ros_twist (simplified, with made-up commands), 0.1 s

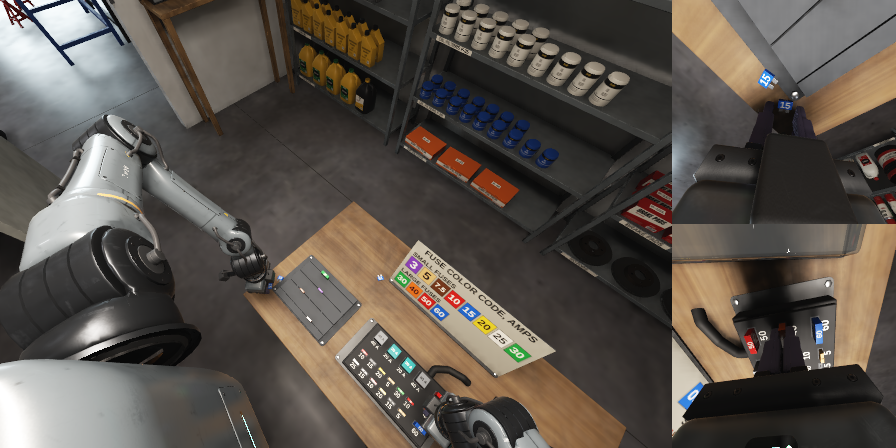R 351 -144 68, 0 -1 -100, -98 -19 0, 7. L 146 396 13, 0 0 -100, -59 -81 0, 30. Base. Camera 196 54 893, 27 40 -88, 84 -55 0

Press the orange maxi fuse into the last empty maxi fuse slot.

right_twist: {linear: {x: 0.000, y: 0.000, z: 0.000}, angular: {x: 0.00, y: 0.00, z: 0.00}}
right_gripper: {position: 0.000}
left_twist: {linear: {x: -0.005, y: 0.001, z: -0.002}, angular: {x: 0.00, y: 0.00, z: 0.00}}
left_gripper: {position: 0.030}
cmd_vel: {linear: {x: 0.000, y: 0.000}, angular: {z: 0.00}}
